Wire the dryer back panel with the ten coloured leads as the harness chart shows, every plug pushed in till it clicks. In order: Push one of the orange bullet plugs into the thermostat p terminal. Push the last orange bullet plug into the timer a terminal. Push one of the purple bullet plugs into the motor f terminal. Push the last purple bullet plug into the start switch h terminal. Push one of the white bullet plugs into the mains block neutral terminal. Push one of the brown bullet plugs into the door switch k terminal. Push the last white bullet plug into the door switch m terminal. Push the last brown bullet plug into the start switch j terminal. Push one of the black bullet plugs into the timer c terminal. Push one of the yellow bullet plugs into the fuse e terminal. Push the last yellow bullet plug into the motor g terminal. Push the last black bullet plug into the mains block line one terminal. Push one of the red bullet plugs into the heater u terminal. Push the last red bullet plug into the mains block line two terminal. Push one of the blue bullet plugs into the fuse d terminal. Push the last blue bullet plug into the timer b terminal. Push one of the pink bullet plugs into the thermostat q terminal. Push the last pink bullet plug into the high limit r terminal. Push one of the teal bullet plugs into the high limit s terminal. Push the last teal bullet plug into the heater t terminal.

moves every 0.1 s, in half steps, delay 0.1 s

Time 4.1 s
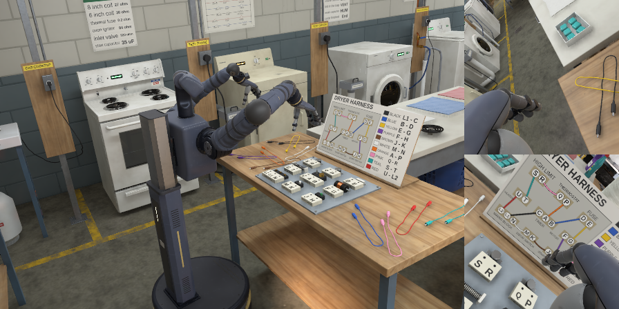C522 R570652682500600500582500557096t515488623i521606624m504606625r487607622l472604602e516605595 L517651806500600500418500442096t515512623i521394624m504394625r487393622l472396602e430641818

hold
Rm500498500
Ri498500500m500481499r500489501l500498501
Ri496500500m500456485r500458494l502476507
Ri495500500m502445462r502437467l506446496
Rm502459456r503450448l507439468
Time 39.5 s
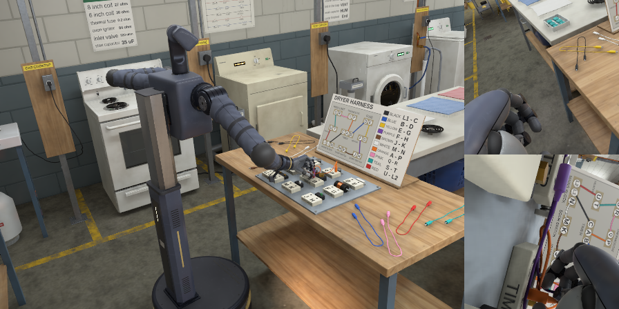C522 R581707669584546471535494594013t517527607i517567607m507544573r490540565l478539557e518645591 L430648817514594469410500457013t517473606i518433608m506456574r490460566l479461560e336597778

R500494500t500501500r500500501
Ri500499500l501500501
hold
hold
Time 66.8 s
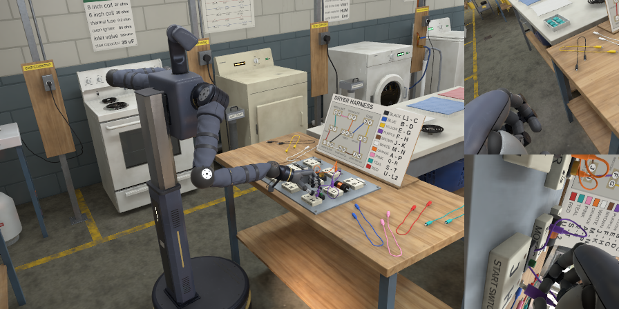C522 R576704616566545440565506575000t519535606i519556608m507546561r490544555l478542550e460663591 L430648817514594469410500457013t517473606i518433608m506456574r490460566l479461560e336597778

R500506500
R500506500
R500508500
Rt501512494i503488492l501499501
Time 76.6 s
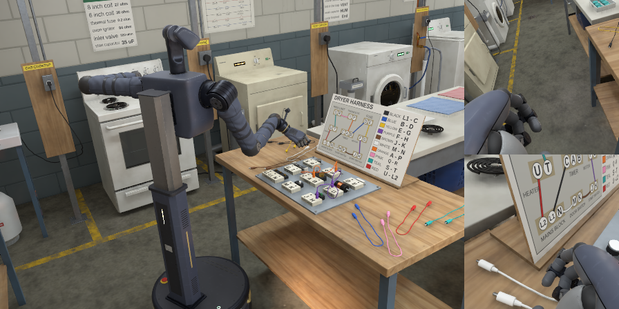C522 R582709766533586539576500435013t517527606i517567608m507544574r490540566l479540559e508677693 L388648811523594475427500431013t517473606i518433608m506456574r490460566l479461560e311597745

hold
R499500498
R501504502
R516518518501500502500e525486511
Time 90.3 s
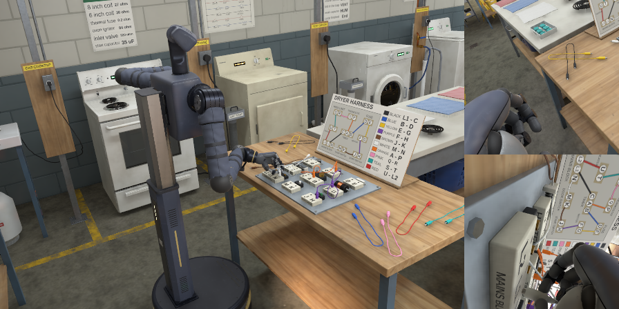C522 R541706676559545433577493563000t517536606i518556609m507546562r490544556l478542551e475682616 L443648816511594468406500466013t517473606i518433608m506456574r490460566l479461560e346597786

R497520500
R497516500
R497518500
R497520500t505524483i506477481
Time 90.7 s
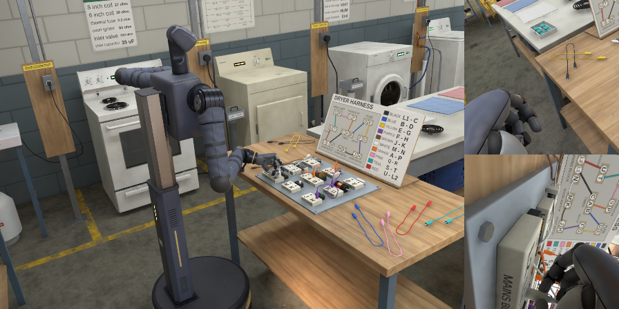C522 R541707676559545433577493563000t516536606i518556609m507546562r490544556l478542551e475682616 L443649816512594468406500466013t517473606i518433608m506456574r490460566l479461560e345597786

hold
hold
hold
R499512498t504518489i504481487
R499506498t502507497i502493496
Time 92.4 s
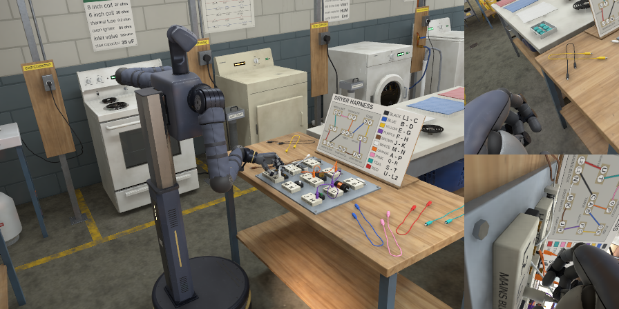C522 R541706677559546433577494563013t517527607i517567608m506544574r490540564l478540558e475683616 L443649816511594468406500466013t517473606i518433608m506456574r490460566l479461560e345597786

R486454518501498502500r500501502l501500501e505504514
R479428532509492509500
R476414542517484517500r500500501
R479424542523478525500
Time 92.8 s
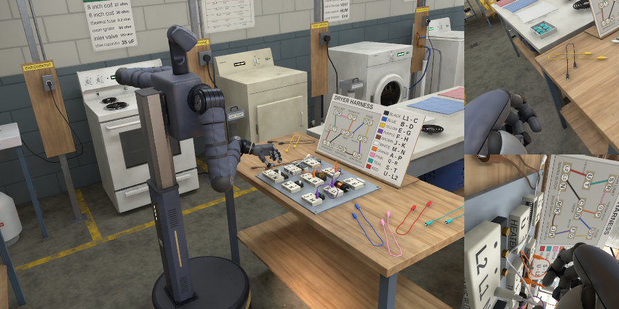C522 R537692683559554440573495568013t517527607i517567608m506543574r490540566l479540559e475684619 L443649816511594468406500466013t517473606i518433608m506456574r490460566l479461560e345597786

R486440535525474528500
R489456533527472530500
R492466533526472533500e526500508
R493476535524472537500e529500513
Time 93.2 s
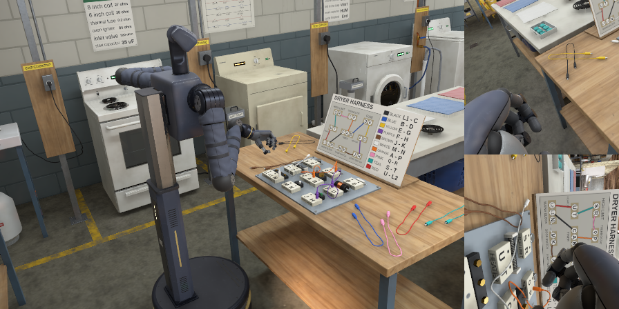C522 R534682692554577465559496581013t517527607i517567608m506543574r490540566l479540559e478684622 L443649816511594468406500466013t517473606i518433608m506456574r490460566l479461560e345597786

R491484536522472538500e528498515
R491492536521472536500e526500516
R493496535520474538500e528500519
R493498535516474540500e530500525
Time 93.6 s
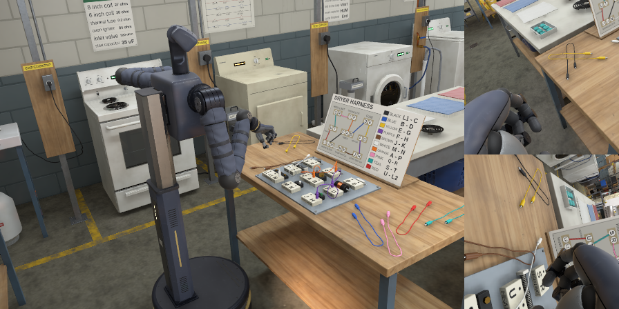C522 R531681701535593487542497591013t517527607i517567608m506543574r490540566l479540559e484684626 L443649816511594468406500466013t517473606i518433608m506456574r490460566l479461560e345597786

R494498536515472541500
R492500537513472542500
R492504537512472543500
R494506539509472543500e537492535
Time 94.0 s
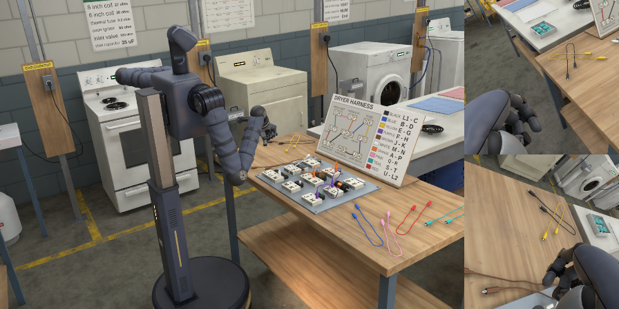C522 R529681709505600500523499597013t517527607i517567608m506543574r490540566l479540559e492683633 L443649816511594468406500466013t517473606i518433608m506456574r490460566l479461560e345597786

R495510541507474544500e549486524
R496514540504474544500e546486526
R495524538503474542500e543486526
R490544537502474543500e536486519
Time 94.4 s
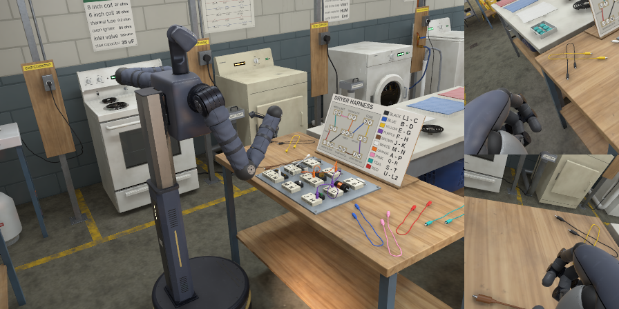C522 R526684718472596501503499600013t517527607i517567608m506543574r490540566l479540559e502680640 L443649816511594468406500466013t517473606i518433608m506456574r490460566l479461560e345597786

R487566529498476541500
R487582517498482531500
R487590507498488521500
R486578501499492513500e494502495
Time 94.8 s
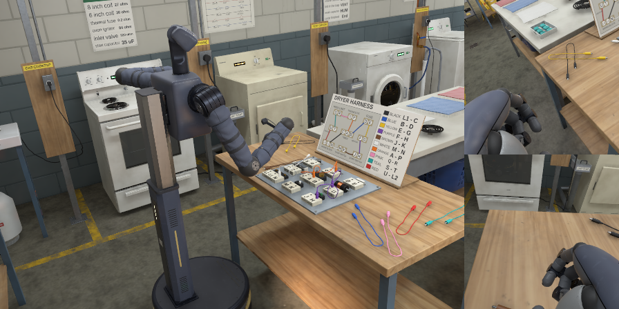C522 R523701722450586493488501599013t517527607i517567608m506543574r490540566l479540559e503680643 L443649816511594468406500466013t517473606i518433608m506456574r490460566l479461560e345597786

R489558498500494507500e505498486
R496532498e506498488
hold
hold
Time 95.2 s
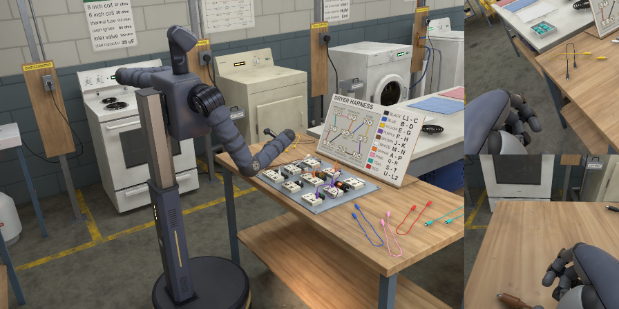C522 R521709722447584492485500599013t517527607i517567608m506543574r490540566l479540559e504679641 L443649816511594468406500466013t517473606i518433608m506456574r490460566l479461560e345597786

hold
R478516496499502498500
R457534492500502497500
R454548491500502497500
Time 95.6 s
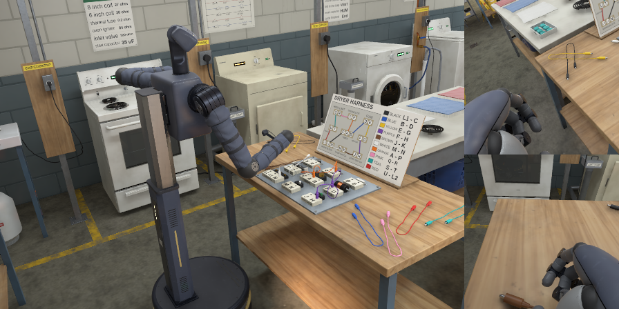C522 R516713721448585492486500599013t517527607i517567608m506543574r490540566l479540559e500681639 L443649816511594468406500466013t517473606i518433608m506456574r490460566l479461560e345597786

R465550493500502497500
R480532497
hold
hold
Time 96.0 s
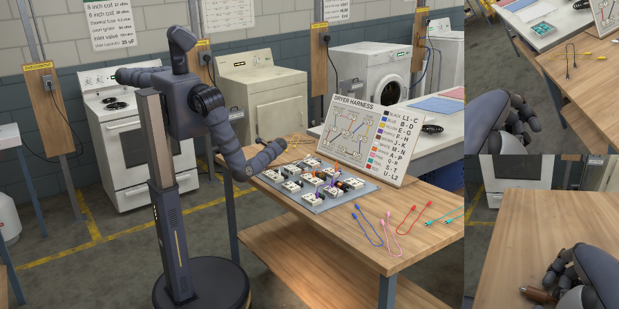C522 R512719720449586493487500599013t517527606i517567608m506543574r490540566l479540559e496682637 L443649816511594468406500466013t517473606i518433608m506456574r490460566l479461560e345597786

Rt500504500i500496500
Rt500505500i501495500
Ri501495500
Ri501495500
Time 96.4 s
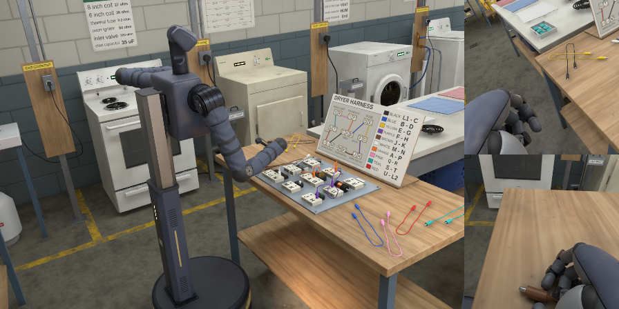C522 R512719720449586493487500599007t518531606i518563608m506543574r490540566l479540559e496682637 L443649816511594468406500466013t517473606i518433608m506456574r490460566l479461560e345597786

Ri501495500
Rt499501500i500495500
Rt500503500i500495500
Rt500504500i500497500
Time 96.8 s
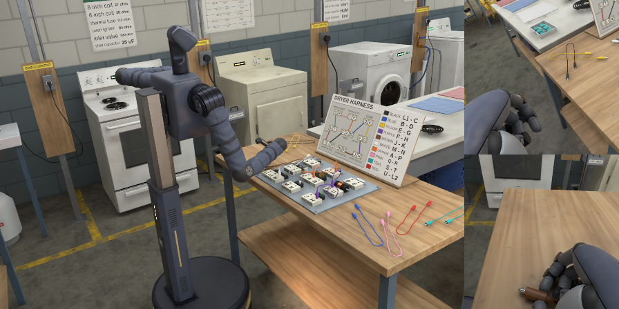C522 R512719720449586493487500599003t518532606i519558608m506543574r490540566l479540559e496682637 L443649816511594468406500466013t517473606i518433608m506456574r490460566l479461560e345597786

Rt500501499i500498499
R500502500t500504497i501496497m500500498r500501498l500500499
Rt501506496i502493495m500500497r500500497l500500497
Rt501503498i501496498m500500497
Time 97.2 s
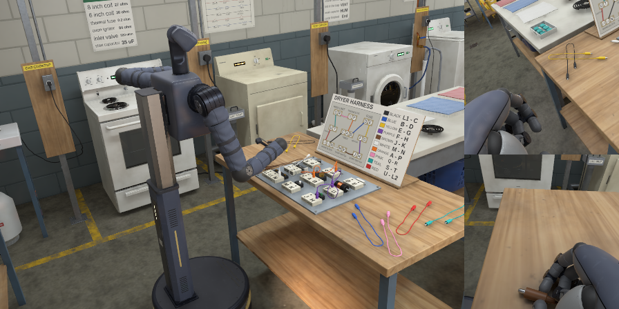C522 R512719720449586493487500599001t518534606i519556607m507543572r490541564l479540558e496682637 L443649816511594468406500466013t517473606i518433608m506456574r490460566l479461560e345597786

Rt500501499i500497499m500500497r500500497
Rm500500497r500500497l500500498
Rm500500497l500500498
Rm500500497r500500497l500501498
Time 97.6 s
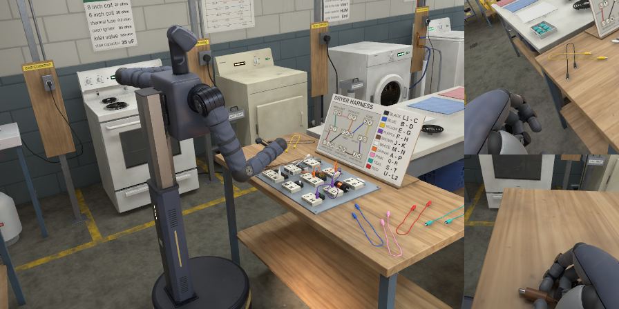C522 R512719720449586493487500599001t518534606i519556608m507543568r491540561l479540555e496682637 L443649816511594468406500466013t517473606i518433608m506456574r490460566l479461560e345597786

hold
R500496500t500503499i501496498m500501498r499501498l500501498
R500476500500500497500t500506497i501493496m500501498
R503454493502500489500t501508496i502491495m500501498r500501498l500501498
R515434472504500475500m500501498r500501498
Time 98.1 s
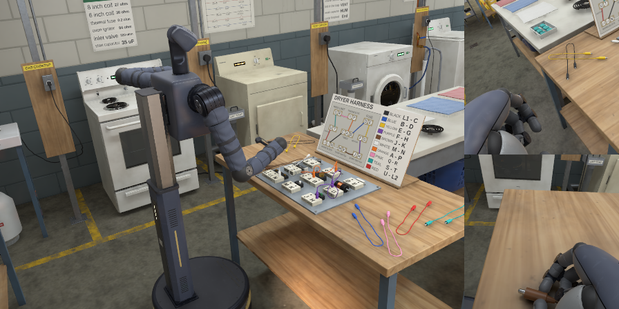C522 R512716720451587493487500599001t518534606i519556607m507544565r490541558l478541553e496682635 L443649816511594468406500466013t517473606i518433608m506456574r490460566l479461560e345597786

R527424449506498464500t501511495i502489494
R537426431507498458500m500500499r500501499l500500499
R542434425507500455500t501513493i502487492m500500499r500501499e503480426
R541440424507500455500t502516492i503485491e497478424
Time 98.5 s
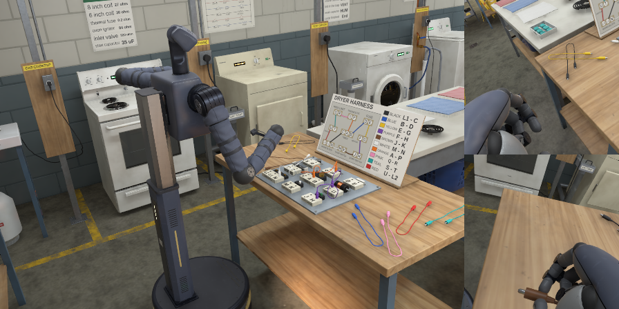C522 R520700709477597498487499599001t517534606i519556608m507545563r490542557l478542551e498679620 L443649816511594468406500466013t517473606i518433608m506456574r490460566l479461560e345597786

R542444425507498455500t502518490i503483489e496472419
R542450425506498454500t503520488i504481487e489466417
R541458424506500454500t503522486i504480485e475464414
R541470424507500455500e458462414
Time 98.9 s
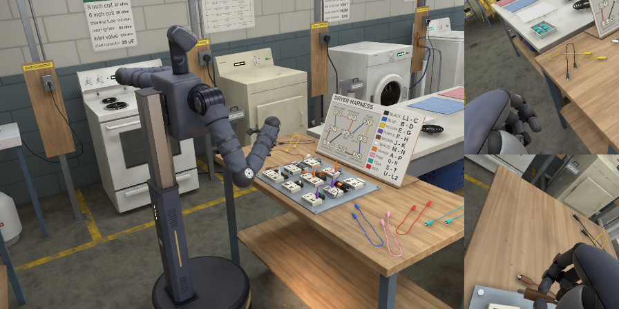C522 R530689692512599504486498599001t518535606i519556608m507545563r490542556l478542551e495672602 L443649816511594468406500466013t517473606i518433608m506456574r490460566l479461560e345597786

R542480425507500455500e442462419
R544490424508500453500e425462423
R544498424508500453500e412464436
R542504425508502453500
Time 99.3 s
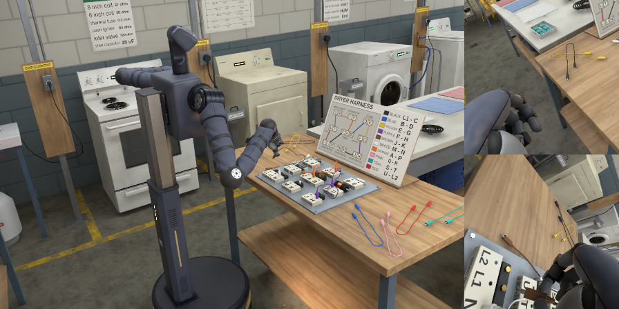C522 R541684676545589510485497599001t518535606i519556608m507545563r490542556l478542551e480663585 L443649816511594468406500466013t517473606i518433608m506456574r490460566l479461560e346597786

R542510425508502453500
R544520424506502454500
R543526427507502455500
R535534443506500461500e461460474
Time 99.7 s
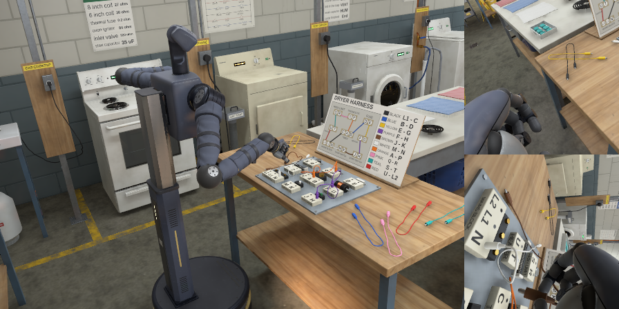C522 R552686660573567514484496599001t518535606i519556608m507545563r490542556l478542551e462654576 L443649816511594468406500466013t517473606i518433608m506456574r490460566l479461560e345597786

R525540460504500468500e486470481
R519544469503502473500t503519488i504482487r499501499e488492494
R510548480503502480500t502515491i503485490m500500499l500501499e474526522
R501544494502502489500t502510494i502489493m500500498e467542536
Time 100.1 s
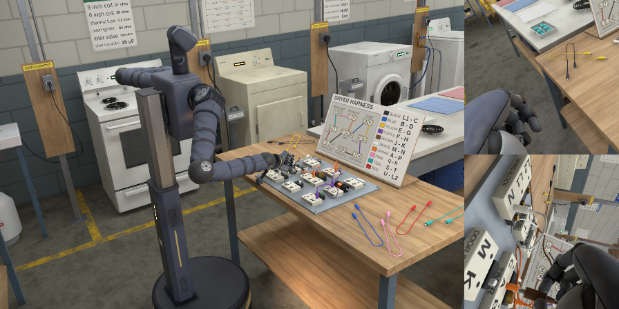C522 R557695651586549516484496599001t518535606i519556608m507545563r490543556l478542551e458653576 L443649816511594468406500466013t517473606i518433608m506456574r490460566l479461560e345597786

R498524501501500494500t502510495i502490494m500500499e482526526
hold
Rm500500501
hold
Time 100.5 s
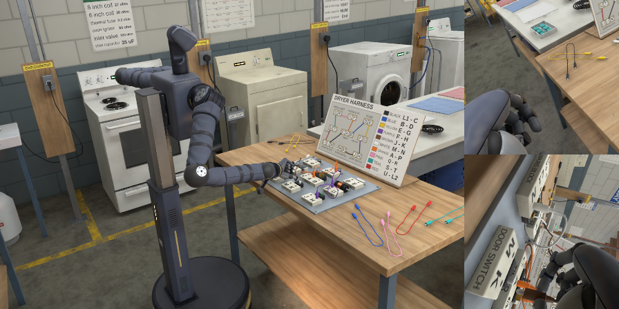C522 R557699651588546516484496599001t518534606i520556608m507545562r489543555l478543550e456656579 L443649816511594468406500466013t517473606i518433608m506456574r490460566l479461560e345597786

hold
hold
hold
hold
hold
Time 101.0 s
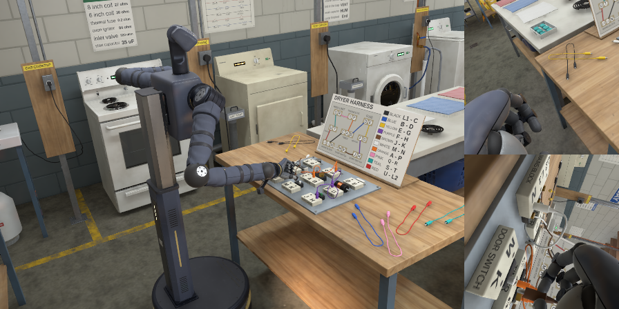C522 R557699651587546516484496599001t518534606i520556608m507545562r489543555l478543550e456656579 L443649816511594468406500466013t517473606i518433608m506456574r490460566l479461560e345597786

R501508502
R501514502503500500500
R500516503t502511494i501489493l501499501
R500516503502498499500
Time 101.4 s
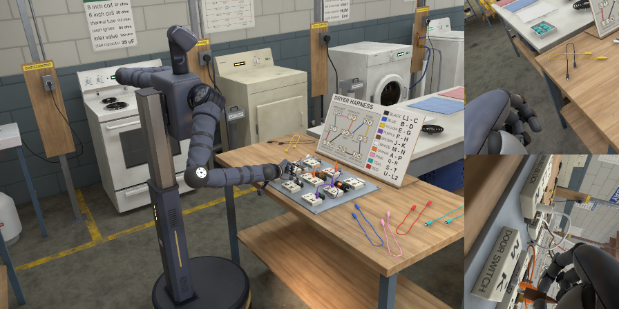C522 R557701651587546517484494599001t518534606i520556608m507545562r489543555l478542550e455658582 L443649816511594468406500466013t517473606i518433608m506456574r490460566l479461560e345597786

hold
R500504500
hold
hold
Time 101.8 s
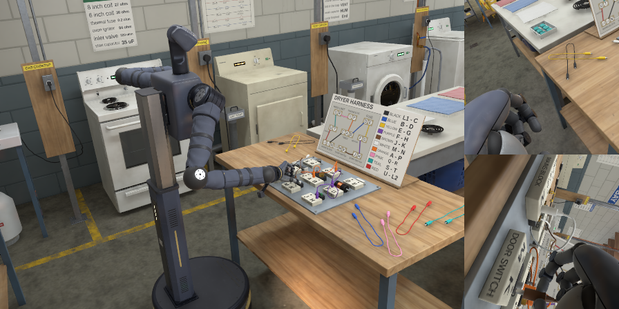C522 R557703652588545517483494598001t518534606i521556608m507545562r489543555l478542551e454660583 L443649816511594468406500466013t517473606i518433608m506456574r490460566l479461560e345597786

hold
hold
R501500502501502502500
R503502500
R502504499
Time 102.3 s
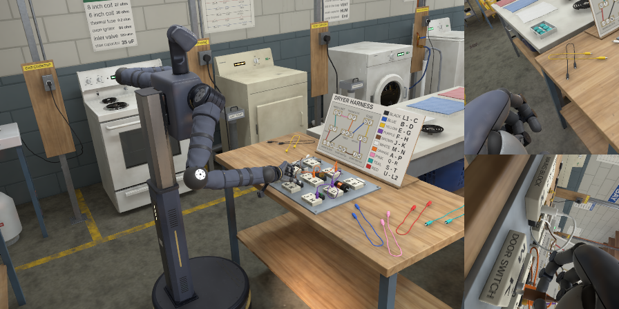C522 R558703652587546517484494599001t518534606i521556608m507545562r489543555l478542551e454660583 L443649816511594468406500466013t517473606i518433608m506456574r490460566l479461560e345597786

R500506500
R500506500
R500508500
R500506500t503512494
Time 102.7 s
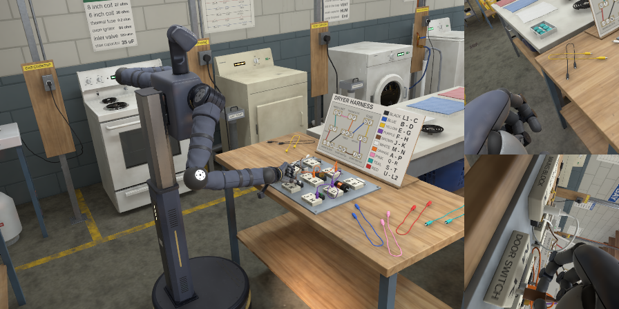C522 R558704652587546517484494599001t518534606i521556608m507545562r489543555l478542551e454661585 L443649816511594468406500466013t517473606i518433608m506456574r490460566l479461560e345597786

R500506500t503513493i500487492
Rt504515491i501485490
Rt504518489i502484488
Rt505520487i504483488
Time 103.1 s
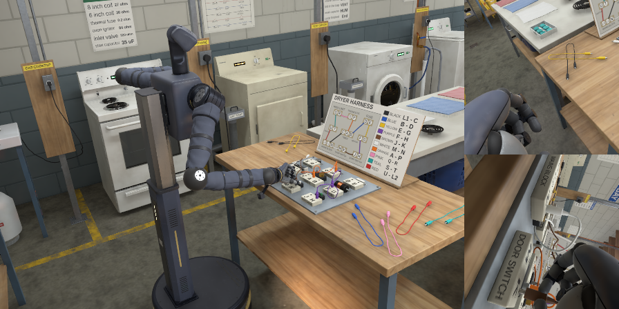C522 R558705651587546517484494599001t518534606i519555608m507545562r489543555l478542551e454662585 L443648816511594468406500466013t517473606i518433608m506456574r490460566l479461560e346597786

Rt505522486i505481486
Rt505524484i505479484
hold
hold
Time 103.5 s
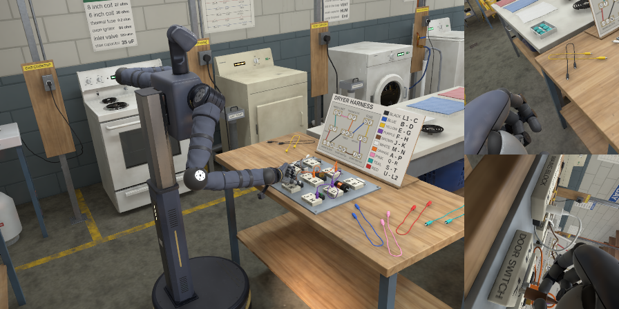C522 R558705652587546517484494599000t518535606i519555608m507545562r489543555l478542551e454661585 L443649816511594468406500466013t517473606i518433608m506456574r490460566l479461560e346597786

hold
hold
hold
R497502502
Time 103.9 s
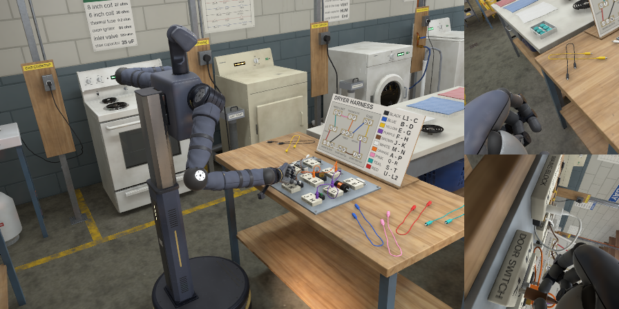C522 R558705652587546517484494599000t518535606i519555608m507545562r489543555l478542551e454661585 L443649816511594468406500466013t517473606i518433608m506456574r490460566l479461560e345597786

R496504501
hold
R494506502
R496508501
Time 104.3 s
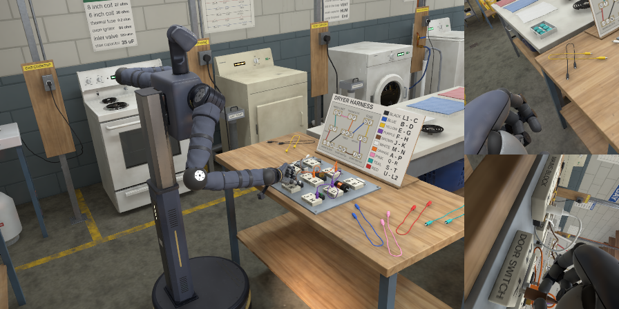C522 R558705651588545517484494599000t518535606i519555608m507545562r489543555l478542551e453662585 L443649816511594468406500466013t517473606i518433608m506456574r490460566l479461560e345597786

R494510499
hold
R497512500
R497514500
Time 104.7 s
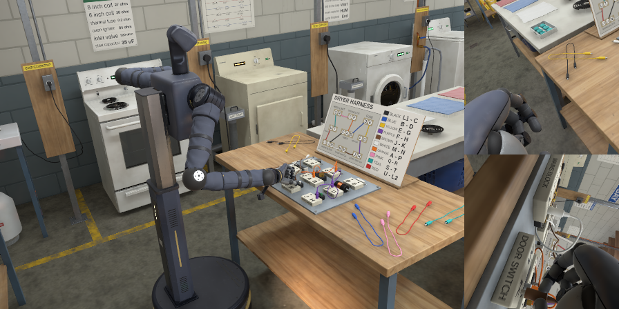C522 R558706651588545517484494599000t518535606i519555608m507545562r489543555l478542551e453662586 L443649816511594468406500466013t517473606i518433608m506456574r490460566l479461560e345597786

R497516500
R497518500
R499520498
R499522498
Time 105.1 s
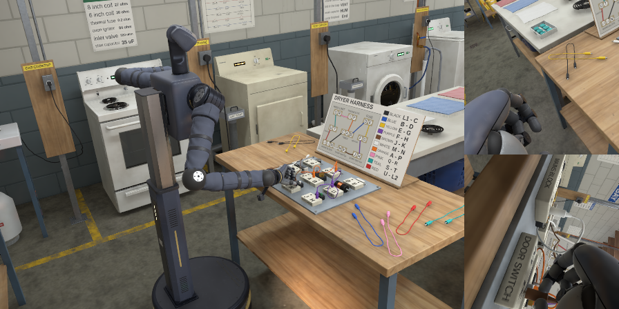C522 R558707651588545517484494599000t517535606i519555608m507545562r489543555l478542551e452663587 L443649816511594468406500466013t517473606i518433608m506456574r490460566l479461560e345597786

R497518500
hold
Rt504523485
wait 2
R499510498t503518489i504482488
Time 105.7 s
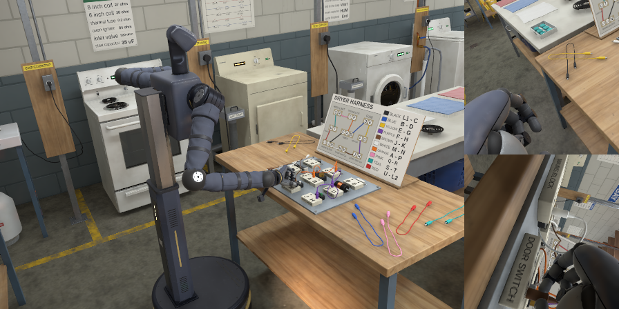C522 R557707651588545517484494599000t516535606i519556608m507545562r489543555l478542551e452664588 L443649816511594468406500466013t517473606i518433608m506456574r490460566l479461560e346597786

R500504497t501506497i501493497
R500502497t500499500i500501500
R500500497t501498500i500502500
R502498499t501496501i500503500
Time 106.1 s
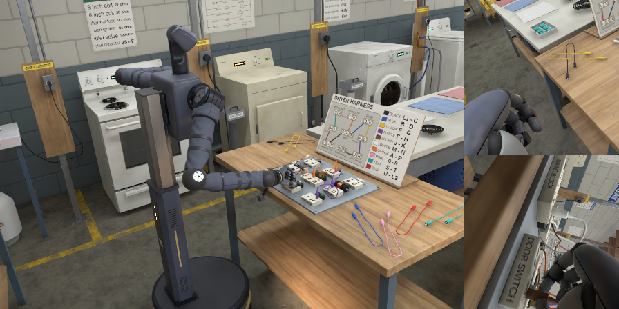C522 R557707651587546517484493599002t516534606i518557609m507545562r489543555l478542551e452663587 L443649816511594468406500466013t517473606i518433608m506456574r490460566l479461560e345597786

R502496499t500495500i499503499
R502494499t500492500i499510499m500499505r500498504l500498504
R500494500t500496500i499509499m500498507r500499503l500499503e504494492
Ri499506500m500499508r500498506l501498506e504494492
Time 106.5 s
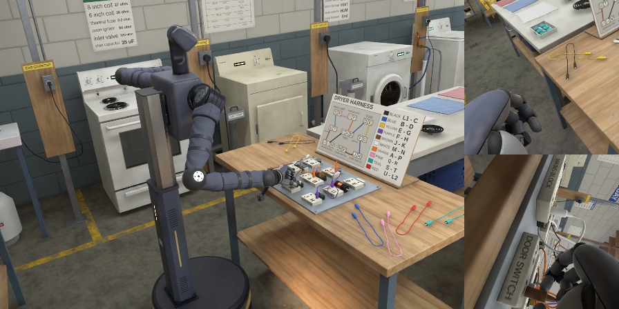C522 R558706651587546517484494599012t516527606i518565608m507544565r490542558l478540553e453662586 L443648816511594468406500466013t517473606i518433608m506456574r490460566l479461560e345597786

Ri500501500m500500506
Rm500500505r500500502l500500503
Ri500499500r500500502l500500502
R500496500
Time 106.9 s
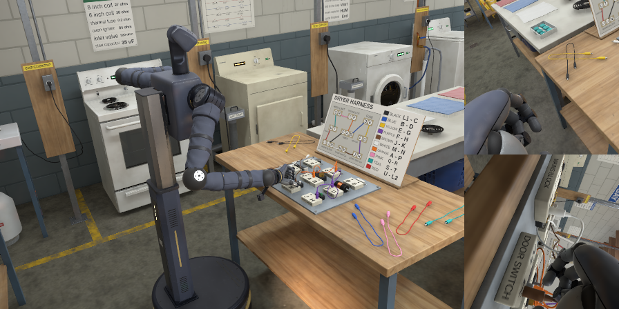C522 R557706651587546517484494599014t517527607i517568608m507543573r490541562l478539557e453662585 L443648816511594468406500466013t517473606i518433608m506456574r490460566l479461560e345597786

R489476498r500500502
R479452491498500501500r500500502l501500501
R475428466497496512500l501500501
R480412445496490525500e517398424
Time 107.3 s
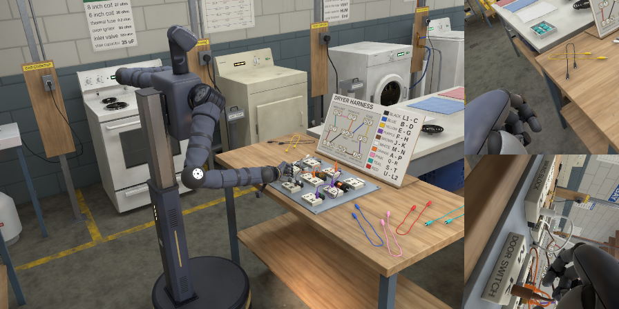C522 R554699649586547517484494599013t517527606i517567608m507543574r490541565l478539559e452652577 L443649816511594468406500466013t517473606i518433608m506456574r490460566l479461560e345597786

R493420429494484536500r500499501e521422448
R508434415490484544500e529460472
R517440411488486548500e547482483
R518442426487490547500e559496490
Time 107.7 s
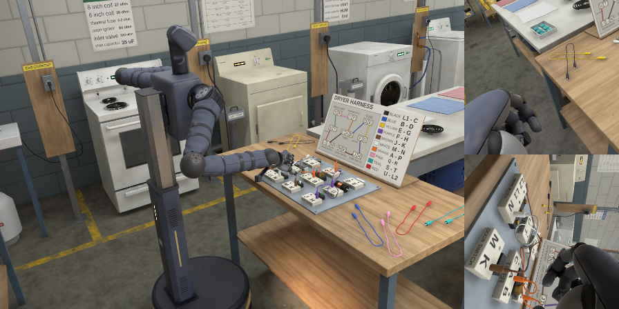C522 R553683633567571521475495597013t517527606i517567608m507543574r490540566l479539559e459640569 L443649816511594468406500466013t517473606i518433608m506456574r490460566l479461560e345597786

R516460488492510533500e545524507
R514484557496534515500e524536517
R508500590499542498500e512530516
R504506598499538488500e511532519
